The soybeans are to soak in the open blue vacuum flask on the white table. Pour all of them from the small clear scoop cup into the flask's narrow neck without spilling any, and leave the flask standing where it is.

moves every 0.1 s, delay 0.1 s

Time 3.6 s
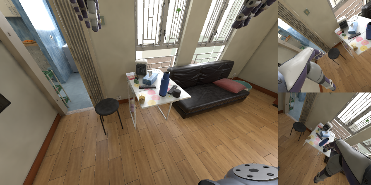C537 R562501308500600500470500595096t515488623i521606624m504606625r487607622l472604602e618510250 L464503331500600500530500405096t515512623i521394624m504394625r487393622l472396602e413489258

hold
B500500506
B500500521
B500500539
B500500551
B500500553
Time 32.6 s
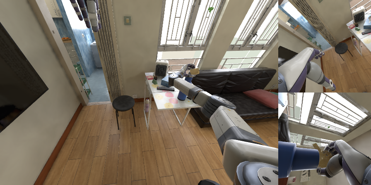C537 R609582428599512507499456590050t515511625i521577626m504577625r487571621l472572609e588579324 L468502333500600500530500405096t515512623i521394624m504394625r487393622l472396602e418488259

hold
R501498499501500503500
R502496499502500508500
R504494499503500513500
R506493498504500516500
R507495498505500517500
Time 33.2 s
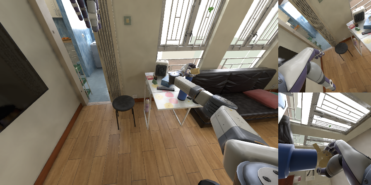C537 R609581427597522508503454589050t515511625i521577626m504577625r487571621l472572609e589578323 L468502333500600500530500405096t515512623i521394624m504394625r487393622l472396602e418488259

R506497498505500518500
R506499498505500519500
R506499498505500519500
R507498498505500519500
R506497499505500519500
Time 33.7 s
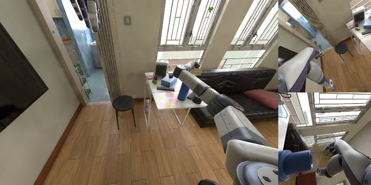C537 R613581426585552511520450584050t515511625i521577626m504577625r487571621l472572609e593577322 L468502333500600500530500405096t515512623i521394624m504394625r487393622l472396602e418488259

R506497499505500519500e509493496
R506496498505500518500
R506494498505500519500
R505493498505500519500
R504486498505500518500
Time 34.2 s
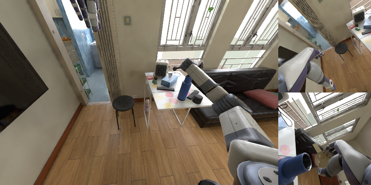C537 R615580426562577517537453580050t515511625i521577626m504577625r487571621l472572609e598574320 L468502333500600500530500405096t515512623i521394624m504394625r487393622l472396602e418488259

R501479496505500517500
R491472493505500517500
R479471490505500517500
R470479489505500518500
R467490490504500519500
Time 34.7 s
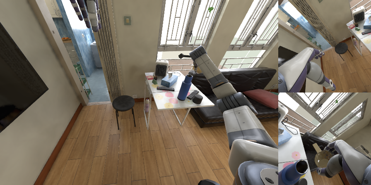C537 R610569423534591525551460576050t515511625i521577626m504577625r487571621l472572609e600571319 L468502333500600500530500405096t515512623i521394624m504394625r487393622l472396602e418488259

R466501491504500519500
R466507491505500519500
R465512491505500519500e502514495
R465514492505500519500e502515494
R465519492505500519500
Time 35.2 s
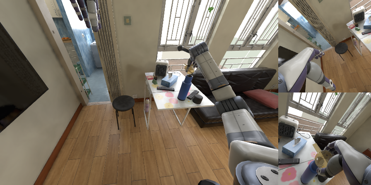C537 R591570418502594533563473573050t515511625i521577626m504577625r487571621l472572609e600575318 L468502333500600500530500405096t515512623i521394624m504394625r487393622l472396602e418488259

R465524492504500519500
R464530492504500519500
R464534492505500518500
R465539492505499517500
R466543492504499515500
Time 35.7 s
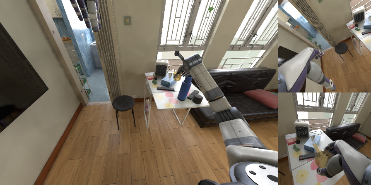C537 R573581415473588540569489571050t515511625i521577626m504577625r487571621l472572609e600589313 L468502333500600500530500405096t515512623i521394624m504394625r487393622l472396602e418488259

R469547493503500511500e496529484
R472549495502500508500e495526485
R477551496
R480553496500500502500
R485554497
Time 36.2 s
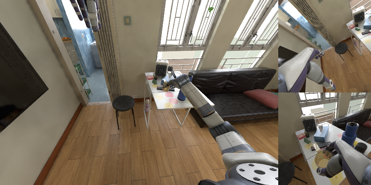C537 R555607411455577545570499571050t515511625i521577626m504577625r487571621l472572609e597604304 L468502333500600500530500405096t515512623i521394624m504394625r487393622l472396602e418488259

R488554498
R492550499e493515488
R495544499
R499532499
R499524499
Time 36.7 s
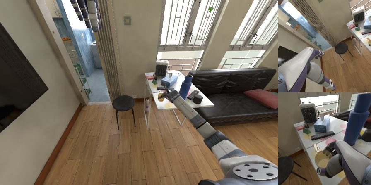C537 R549634410455577545571500571050t515511625i521577626m504577625r487571621l472572609e592614298 L468502333500600500530500405096t515512623i521394624m504394625r487393622l472396602e418488259

R500517500
R500513500
R500508500
hold
hold
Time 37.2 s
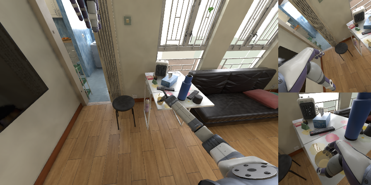C537 R549644410455577545571500571050t515511625i521577626m504577625r487571621l472572609e590617296 L468502333500600500530500405096t515512623i521394624m504394625r487393622l472396602e418488259

hold
Rt500507500i500496500m500497500
Rt500501500i500499500m500499500r500499500
Rt500498500i500502500m500502500r500502500l500502500
Rt500496500i500504500m500505500r500505500l500505500
Rt500491500i500513500m500513500r500515500l500514500
Rt500488500i500515500m500515500r500517501l500521498
Rt500493499r500516500
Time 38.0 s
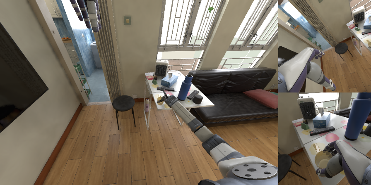C537 R549644410455577545571500571062t515506625i521583626m503583626r487578622l472579610e590617296 L468502333500600500530500405096t515512623i521394624m504394625r487393622l472396602e418488259

Rt500498499i500504499
R502496498t500497500i500505500m501505500r500508499l500504498
R505490495i500504500
R509482491r500504500
R512473488
